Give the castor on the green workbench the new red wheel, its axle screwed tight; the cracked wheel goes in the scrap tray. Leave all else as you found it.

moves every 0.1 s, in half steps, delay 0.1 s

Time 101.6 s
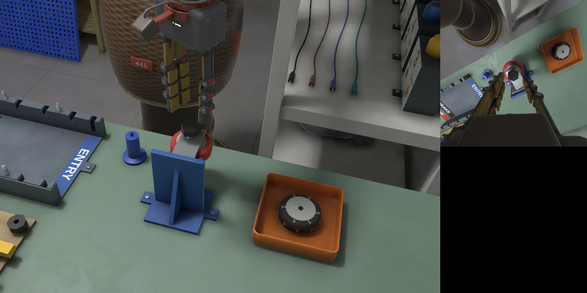C545 R492614390500600500577500436045e479477469

R498520504
R498530504500498500500
R498534501
R498530504
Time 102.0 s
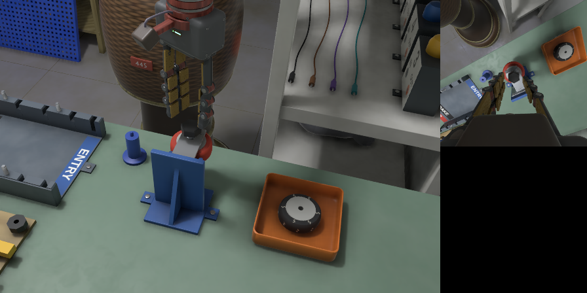C545 R492620390500600500577500437045e479480466

R498522504499500498474
R498510504
R499502503500500500500
hold
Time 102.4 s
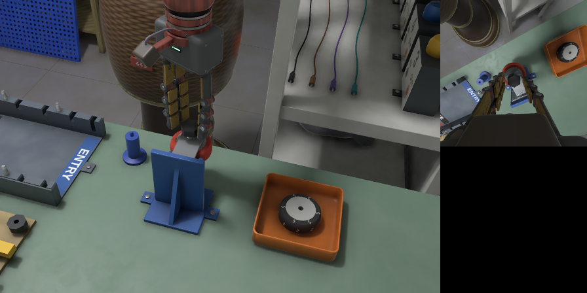C545 R492624390501600500577499437045e479481465

hold
hold
hold
hold
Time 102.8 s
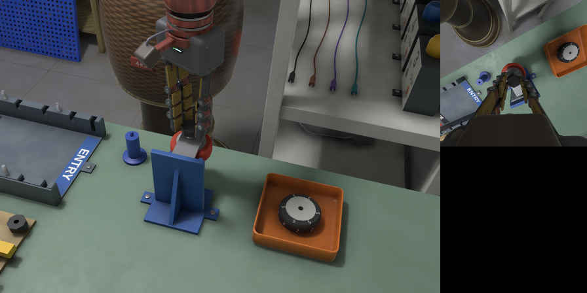C545 R492624390500600500577500437031e479481464

hold
R498498504500530500500
R498498504500562500500
R498498504499588498500
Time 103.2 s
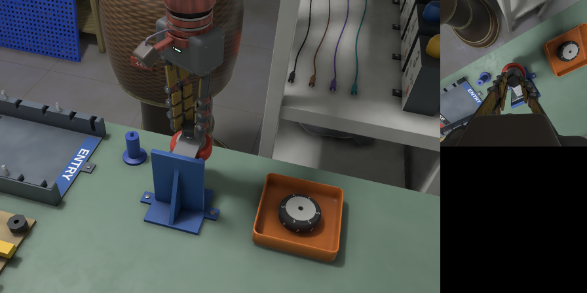C545 R492624390500600500568500426030e479481464

R498498504501604497500
R498498504501612497500
R498498504501614497500
R498498504501616497500
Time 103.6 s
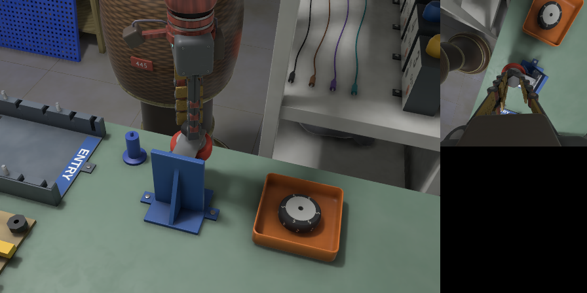C545 R492624390500600500510500400030e479481464

R498498504501616497500
R498498504501614497500
R498498504498614497500
R498498504498614497500
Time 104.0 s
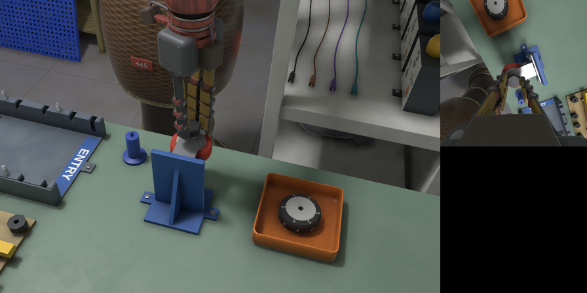C545 R492624390500600500426500433030e480481464

R498498504501614497500
R498498504501614497500
R498498504501616497500
R498498504499616496500
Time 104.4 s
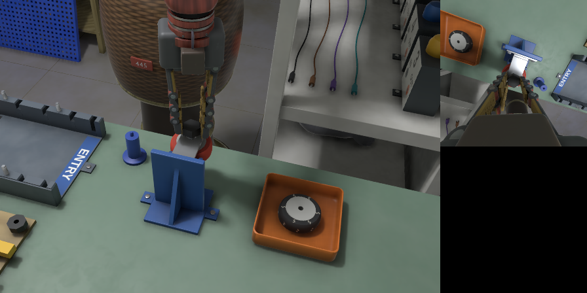C545 R492624390500600500400500509030e480482464

R498498504499614496500
R498498504499614496500
R498498504499614496500
R498498504498616497500
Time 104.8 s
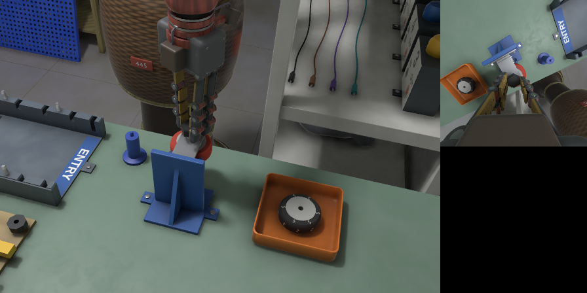C545 R492625390499600500432499573030e480482464

R498498504498616497500
R498498504498614497500
R498498504498614497500
R498498504499614498500
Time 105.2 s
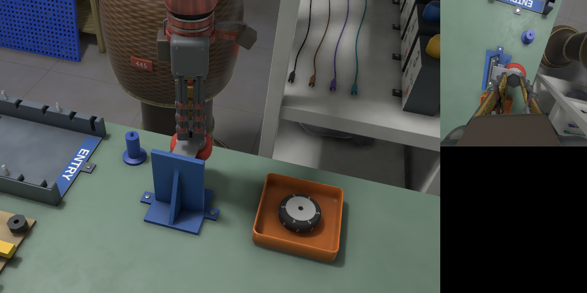C545 R492625390500600500508500600030e479482464

R498496504499614498500
R498496504499608498500
R498496504499596498514
R498496504499560498500
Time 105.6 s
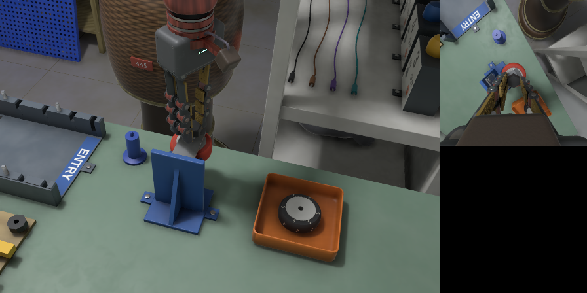C545 R492625390500600500583500556030e479482464

R498496504499526498500
hold
hold
hold
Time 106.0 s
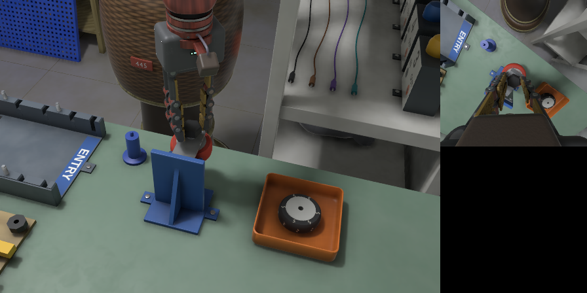C545 R492625390500600500592500538039e479481464

hold
hold
hold
hold
R498496504500470500500
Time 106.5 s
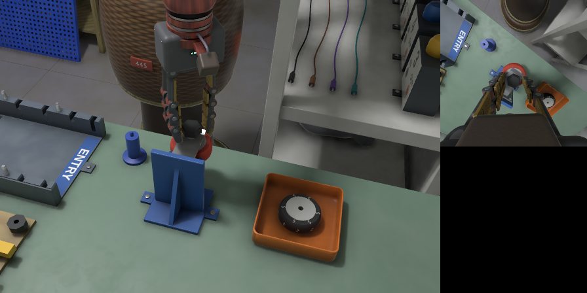C545 R492625390500600500592500539044e479482464

R499498503498438501500
R499498503498412501500
R499496503498396501500
R498496501500386500500
